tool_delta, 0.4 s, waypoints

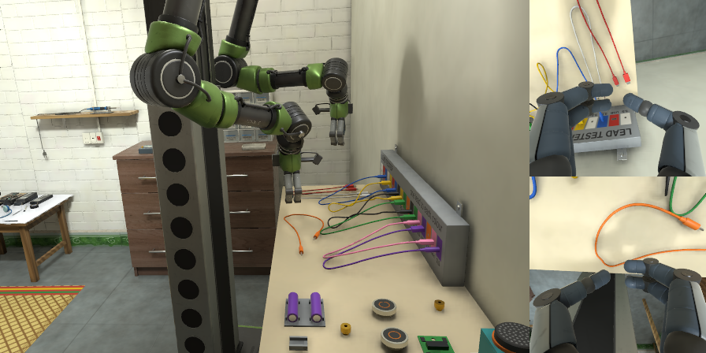R 54 369 1050, 0 100 -2, 8 -2 -100, 17, tips 0 -18 129, 12 16 131, -12 16 130. L 229 273 1304, 0 100 -1, 34 1 94, 13, tips 0 15 129, 12 -14 131, -12 -15 131. Base. Camera 1225, -1 27 96, 100 5 0

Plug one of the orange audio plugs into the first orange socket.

R497587452491505436500t500499500i500500500m500500500 L500500500500500500499t500500500i500499500m500499500
